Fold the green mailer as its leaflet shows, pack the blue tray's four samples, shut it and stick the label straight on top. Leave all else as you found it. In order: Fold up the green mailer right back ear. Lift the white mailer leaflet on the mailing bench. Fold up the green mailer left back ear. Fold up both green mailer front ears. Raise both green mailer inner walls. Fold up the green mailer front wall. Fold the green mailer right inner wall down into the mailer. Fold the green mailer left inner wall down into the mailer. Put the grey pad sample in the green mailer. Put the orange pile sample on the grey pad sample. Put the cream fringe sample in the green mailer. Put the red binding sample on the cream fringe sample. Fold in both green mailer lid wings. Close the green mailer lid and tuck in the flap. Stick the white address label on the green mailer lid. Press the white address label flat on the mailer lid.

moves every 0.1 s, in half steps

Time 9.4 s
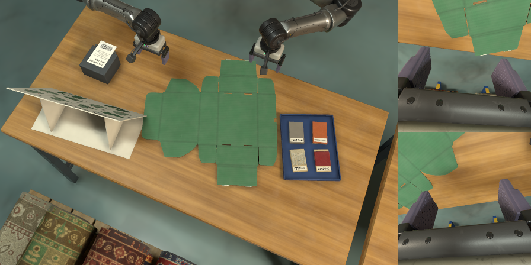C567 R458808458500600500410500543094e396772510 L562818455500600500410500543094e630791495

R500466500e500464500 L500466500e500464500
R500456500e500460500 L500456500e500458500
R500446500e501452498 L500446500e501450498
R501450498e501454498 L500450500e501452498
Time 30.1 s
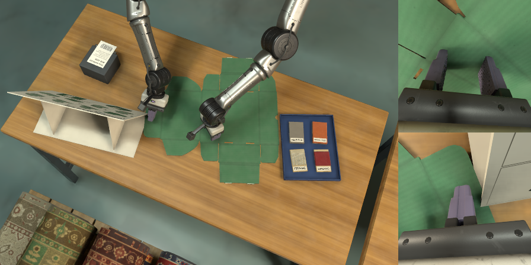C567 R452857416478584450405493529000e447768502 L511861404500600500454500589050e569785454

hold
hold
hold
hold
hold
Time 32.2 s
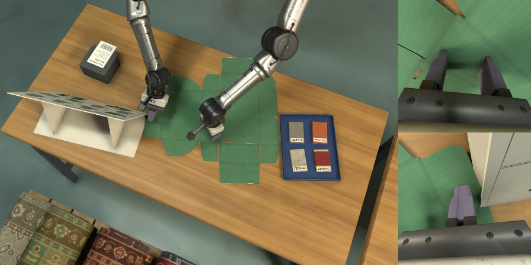C567 R452857416478584450405493529000e447768502 L511861404500600500454500589050e569785454

hold
R499502502 L503510504
R498502504500498500500 L503512504
R497500505 L503514504
R494500506500496500500 L503516504
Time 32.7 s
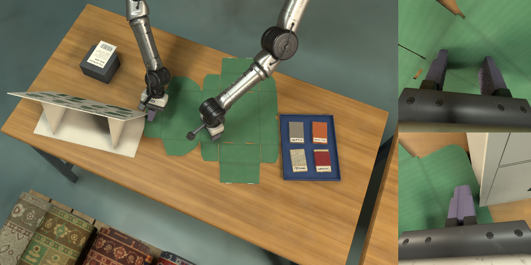C567 R452857417479584449404493528000e446768503 L511861404500600500454500589050e569785454

R493500508
R492502507501496498500
R490500506
R488500505
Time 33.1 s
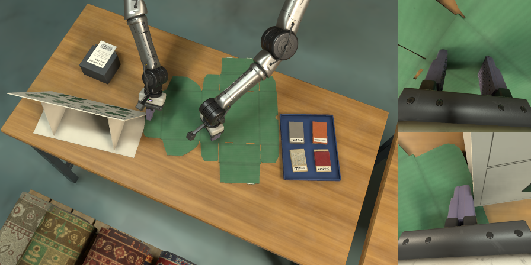C567 R450857418481584449404493526000e445768504 L511861404500600500454500589050e569785454

R487500507
R485500507
R480500507
R475500509499502502500
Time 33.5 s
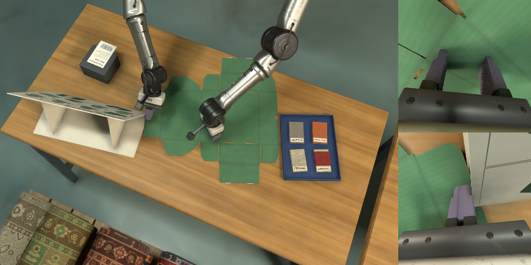C567 R450857418482584449403494525000e444768504 L511861404500600500454500589050e568785454

R472500510e492494502 L504518505
R469502510
R470502509
R472502510
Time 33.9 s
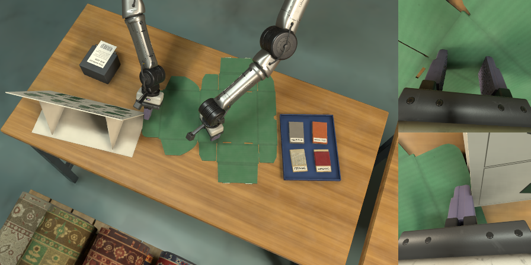C567 R448857418482583448403494524000e443767505 L511861403500600500454500589050e567784454

hold
hold
R506502501500500500500 L495502504
hold
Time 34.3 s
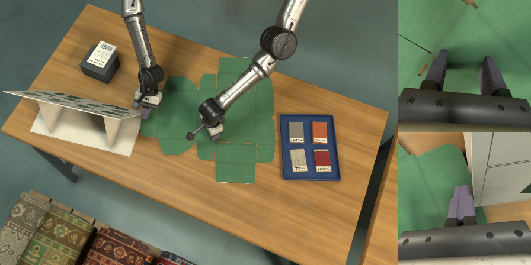C567 R447857419481583448403493525000e443767505 L511861404500600500454500589049e568784454

hold
L499502502
hold
hold
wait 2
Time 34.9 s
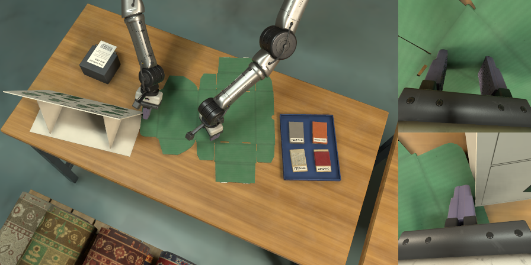C567 R447857419481583448403493525000e443767505 L511861404500600500454500589050e567784454

hold
hold
hold
hold
hold
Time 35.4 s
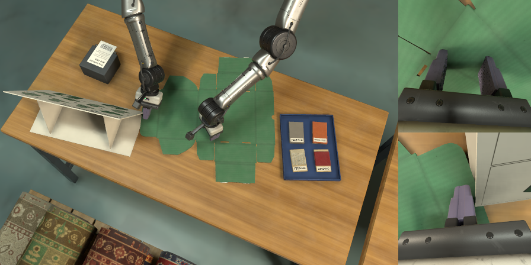C567 R447857419481583448403493525000e443767505 L511861404500600500454500589050e567784454

hold
hold
hold
hold
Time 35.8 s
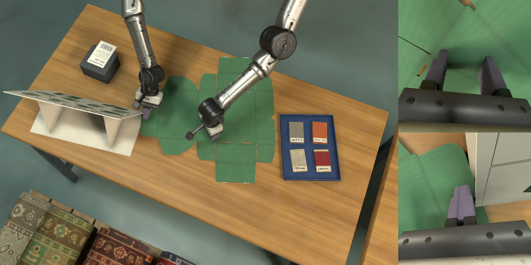C567 R447857419481583448403493525000e443767505 L511861404500600500454500589050e567784454

hold
hold
hold
hold
hold
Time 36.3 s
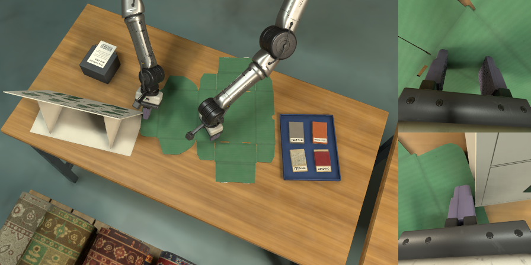C567 R447857419481583448403493525000e443767505 L511861404500600500454500589050e567784454

hold
hold
hold
hold
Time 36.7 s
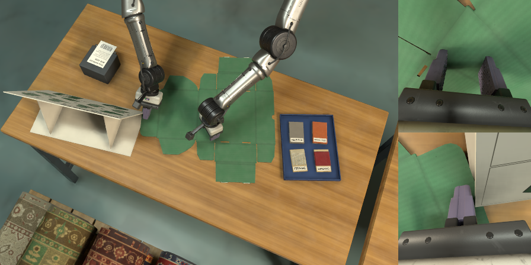C567 R447857419481583448403493525000e443767505 L511861404500600500454500589050e567784454

hold
hold
hold
hold
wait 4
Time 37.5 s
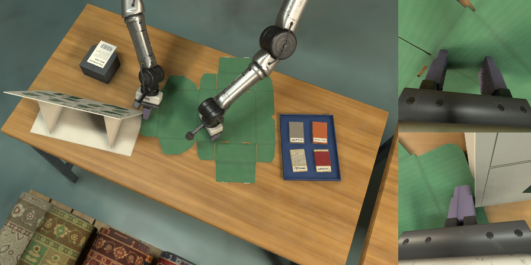C567 R447857419481583448403493525000e443767505 L511861404500600500454500589050e567784454

hold
hold
hold
hold
hold
